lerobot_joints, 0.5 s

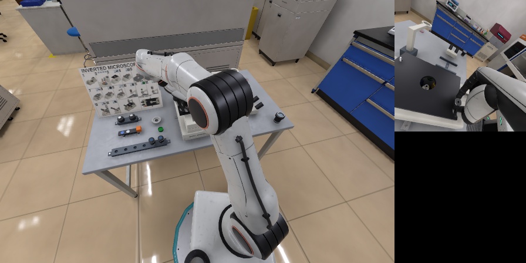R joints -40 31 78 -67 115 92, 566 267 890, 0 0 -100, 8 -100 0, 9, tips 20 44 177, 24 85 178, 9 64 98, -14 59 88, -31 58 80. Torso joints 377. Base. Camera 15 164 1434, 59 5 -80, 9 -100 0
{"j1.pos": -40.0, "j2.pos": 31.1, "j3.pos": 78.1, "j4.pos": -67.5, "j5.pos": 114.8, "j6.pos": 91.8, "grip.pos": 7, "thumb_x.pos": 20.0, "thumb_y.pos": 43.6, "thumb_z.pos": 176.8, "index_x.pos": 24.1, "index_y.pos": 84.8, "index_z.pos": 178.2, "middle_x.pos": 9.5, "middle_y.pos": 63.6, "middle_z.pos": 98.3, "ring_x.pos": -13.6, "ring_y.pos": 59.3, "ring_z.pos": 87.9, "little_x.pos": -30.6, "little_y.pos": 58.0, "little_z.pos": 79.6, "t1.pos": 376.8, "forward.pos": 0.0, "left.pos": 0.0, "turn_left.pos": 0.0}

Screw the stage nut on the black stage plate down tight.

{"j1.pos": -40.0, "j2.pos": 31.2, "j3.pos": 78.0, "j4.pos": -67.5, "j5.pos": 114.8, "j6.pos": 91.8, "grip.pos": 10, "thumb_x.pos": 12.7, "thumb_y.pos": 41.4, "thumb_z.pos": 176.6, "index_x.pos": 32.0, "index_y.pos": 87.4, "index_z.pos": 178.0, "middle_x.pos": 9.5, "middle_y.pos": 63.5, "middle_z.pos": 97.5, "ring_x.pos": -13.7, "ring_y.pos": 59.3, "ring_z.pos": 87.9, "little_x.pos": -30.2, "little_y.pos": 58.1, "little_z.pos": 79.7, "t1.pos": 376.8, "forward.pos": 0.0, "left.pos": 0.0, "turn_left.pos": 0.0}
